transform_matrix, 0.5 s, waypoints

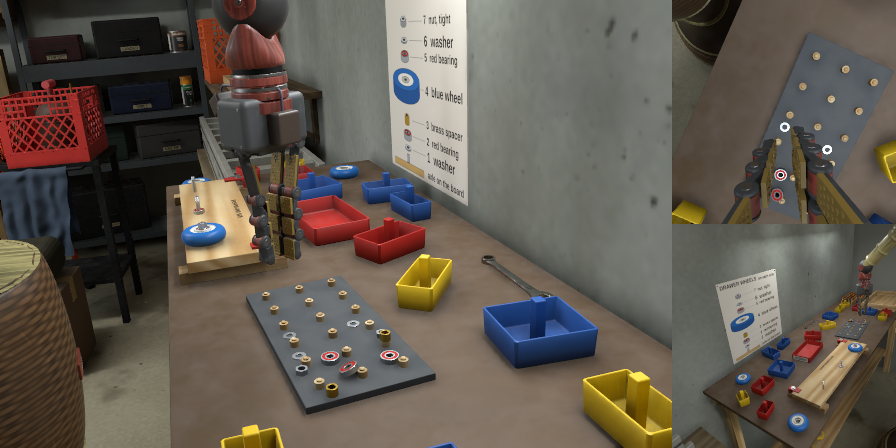R 463 -269 133, 0 1 -100, 92 38 0, 16. Base. Camera 274 -959 387, 35 88 -31, 92 -39 -7
matrix: -0.384 0.923 -0.005 0.463 0.923 0.384 0.012 -0.269 0.013 0.000 -1.000 0.133; gripper: 0.016
base: 0.000 0.000 0.000

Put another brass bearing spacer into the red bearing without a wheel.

matrix: -0.233 0.973 -0.001 0.466 0.972 0.233 0.006 -0.391 0.006 0.000 -1.000 0.112
